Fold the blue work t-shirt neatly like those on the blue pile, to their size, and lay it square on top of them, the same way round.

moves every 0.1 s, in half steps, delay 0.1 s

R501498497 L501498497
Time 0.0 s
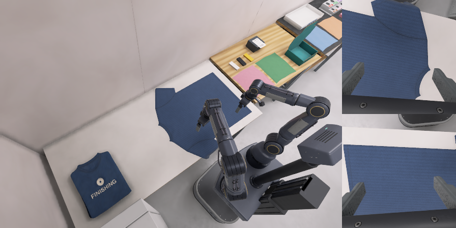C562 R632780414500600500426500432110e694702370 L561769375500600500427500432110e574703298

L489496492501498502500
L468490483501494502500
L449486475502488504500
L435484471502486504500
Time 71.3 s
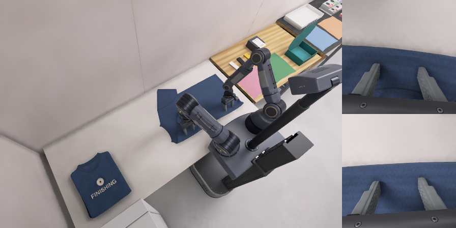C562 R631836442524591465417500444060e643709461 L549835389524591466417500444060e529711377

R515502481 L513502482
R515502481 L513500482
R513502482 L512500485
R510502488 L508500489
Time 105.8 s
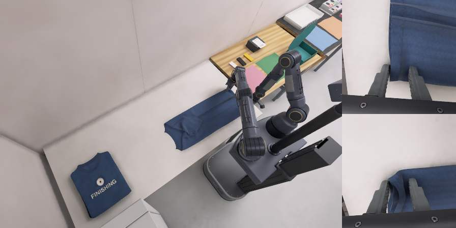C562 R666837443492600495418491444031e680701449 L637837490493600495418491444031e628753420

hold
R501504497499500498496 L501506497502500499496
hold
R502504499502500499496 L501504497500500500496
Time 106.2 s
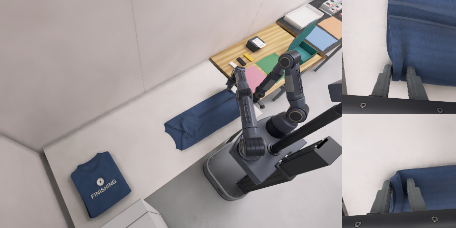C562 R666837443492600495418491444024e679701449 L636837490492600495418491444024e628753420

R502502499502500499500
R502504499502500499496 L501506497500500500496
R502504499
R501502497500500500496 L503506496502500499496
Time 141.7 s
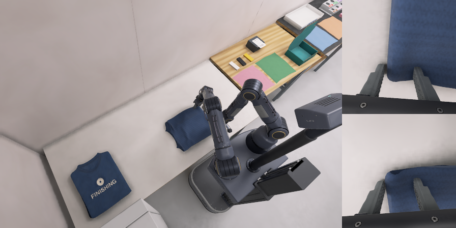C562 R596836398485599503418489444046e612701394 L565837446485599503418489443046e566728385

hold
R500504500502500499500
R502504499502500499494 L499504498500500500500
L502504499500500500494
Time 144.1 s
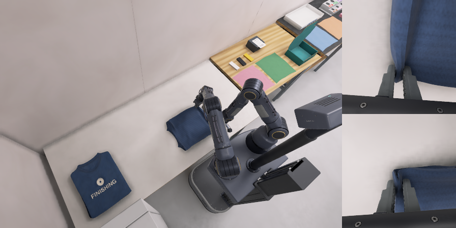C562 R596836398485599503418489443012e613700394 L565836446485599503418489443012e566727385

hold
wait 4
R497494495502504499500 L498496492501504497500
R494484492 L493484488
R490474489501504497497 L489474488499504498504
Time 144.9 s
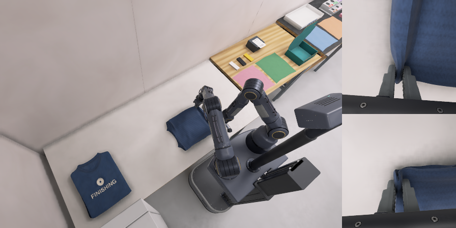C562 R596835398485599503417489445010e613699393 L565835445486599503417490444010e566727384

R490470489 L490468489499502498504
R488464490500500500500 L490464489500500500504
R487462489500500500497 L489460488
R486458487500500500500 L486458487500500500500
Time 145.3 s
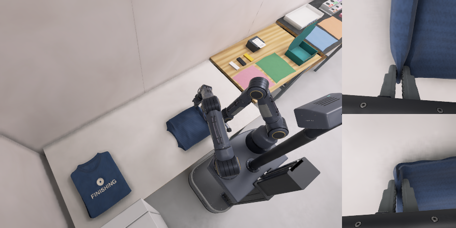C562 R593828396486599503417490445008e618695392 L562829443486599503417490445008e563722381

R484456486 L481454485500500500504
R484454486500498500500 L478454484
R481452485502498499500 L478450484502498499500
R478448484 L477448483501498497500
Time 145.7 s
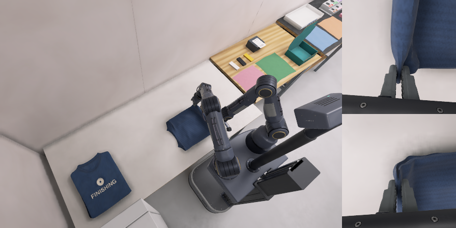C562 R590819394486599503417490445008e625689390 L558819441486599503417490445007e561715377

R477448483501498497500 L476446481
R478446484501498497500 L475446482501498497500
R478444484 L476444483
R477442483501500497500 L475444482501500497500
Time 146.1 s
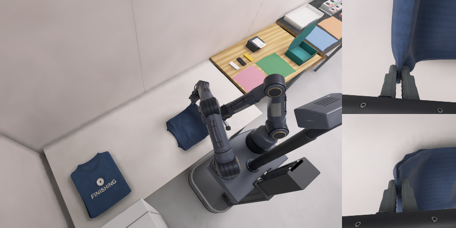C562 R585808391488599504418492444008e633684388 L553808437488599504418493444007e557708370

R477442483503500496500 L477442483501500497500
R476442483 L478440484503500496500
R478442484503500496500 L478440484
R476438485503500496500 L476438485504500498500
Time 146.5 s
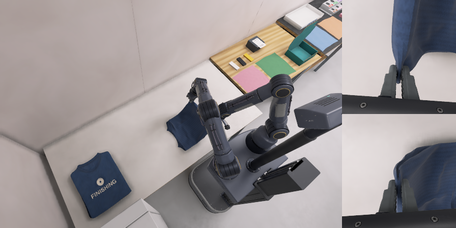C562 R580796388490599506417495444008e638680385 L548796434491599506417495444007e554701363

R478440484503500496500 L478438484503500496500
R479440486503500496500 L479438486503500496500
R480440488503500496500 L477440487503500496500
R480440488504500495500 L481440490503500496500
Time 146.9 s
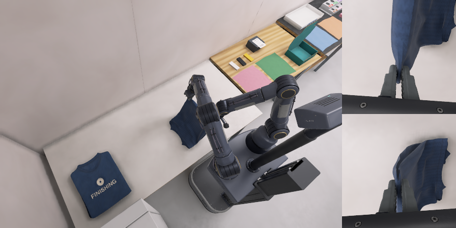C562 R575784385493599507417498444008e642678383 L543784431493599507417498444007e551696355

R481440490504500495500 L482440491504500495500
R484442490504500495500 L482440491504500495500
R483442493503500494500 L483440493503500494500
R484444495503500494500 L484442495503500494500
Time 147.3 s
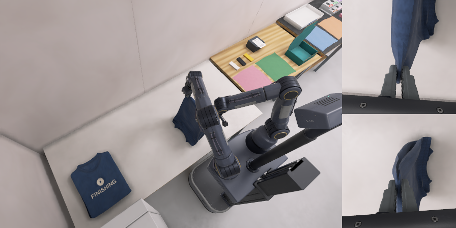C562 R571771383496599510417502444008e643678381 L539771430496599510417503444007e550693349

R485446497503500494500 L485446497503500494500
R488448499504500495500 L486448498504500495500e487498489
R491454500504500495500 L491454500504500495500
R492458502504500495500 L492456502504498495500
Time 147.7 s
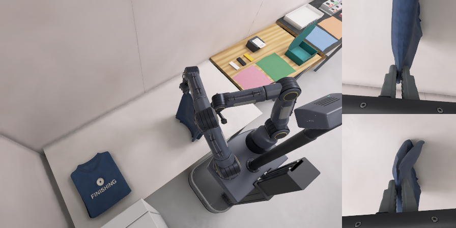C562 R567760383500599513418507444008e642678379 L535761430501599513417508444007e548691346

R493460504503498494500 L492460502503496494500
R497464506503496494500 L491464500503496496500
R499468507504494495500 L491468500503496496500
R502472508504494498500 L493470499503494496500
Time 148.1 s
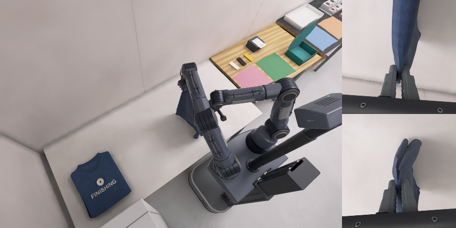C562 R566753384504599515419512442008e641678378 L533753430504599515419512443007e547691344

R504474507503494496500 L494474501503494496500
hold
R503494501 L500494500
hold
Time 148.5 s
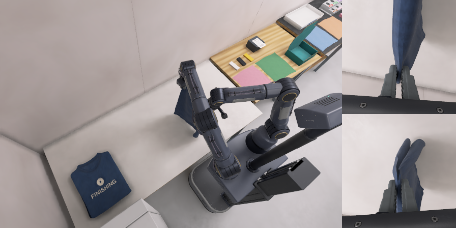C562 R566749386505598517421514440008e640678378 L532749430505598517421514440007e547691344

hold
hold
hold
hold
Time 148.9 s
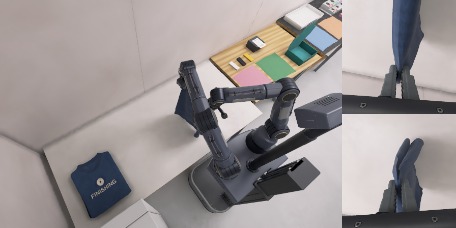C562 R566749386505598517421514440008e640678378 L532749430505598517421514440007e547691344

hold
hold
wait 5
R505498504504494498500 L496498497504494498500
R505498509505490497500 L488496495505488497500
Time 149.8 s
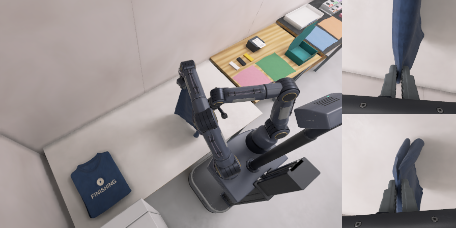C562 R566749386505598517421514440008e640678378 L532749430505598517421514440007e547691344

R506496511505486497500 L483496493506486495500
R504496512507486496500 L481496494506486495500
R503496514509484495500 L481496494507484496500
R500496513508484494500 L480494492507484496500
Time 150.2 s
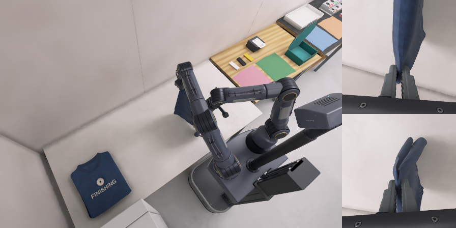C562 R567748388506598521427519434008e641678379 L528749430507598521427519434007e545691342

R501496515507484496500 L479496491509484495500
R499496516507482496500 L477496490509482495500
R499496516509480495500 L477494490509480495500
R497496515511480494500 L476494488509480495500
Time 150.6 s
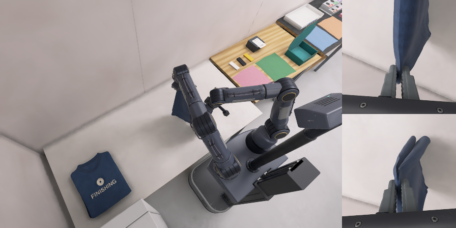C562 R566748392506596527436525427008e640678379 L523748428507596527436525427007e544690337

R495496516512480496500 L475496486510480497500
R493496517510480497500 L472496485510480497500
R494496519510480497500 L473496487512480496500
R492496520510480497500 L472496485512480496500
